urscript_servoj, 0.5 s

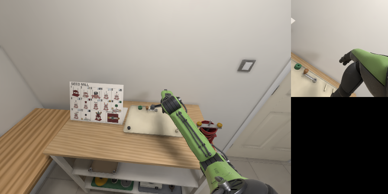R joints 17 35 111 -76 38, 581 -401 1104, 36 -22 -91, 77 -48 42, 96, tips 15 -12 123, 24 106 124, 7 106 125, -10 40 66. Torso joints 812. Base. Camera 126 -41 1581, 71 -36 -61, -46 -89 0
servoj([0.2976, 0.6059, 1.9444, -1.3306, 0.6632])
rq_move(0)
set_thumb([0.015, -0.012, 0.123])
set_index([0.024, 0.106, 0.124])
set_middle([0.007, 0.106, 0.125])
set_ring([-0.010, 0.040, 0.066])
set_torso([0.812])
set_base([0.000, 0.000, 0.0000])

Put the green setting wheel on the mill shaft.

servoj([0.2926, 0.6126, 1.9524, -1.3331, 0.6704])
set_index([0.023, 0.106, 0.124])
set_middle([0.007, 0.107, 0.125])
set_ring([-0.010, 0.040, 0.065])
set_base([0.127, 0.008, 0.1214])
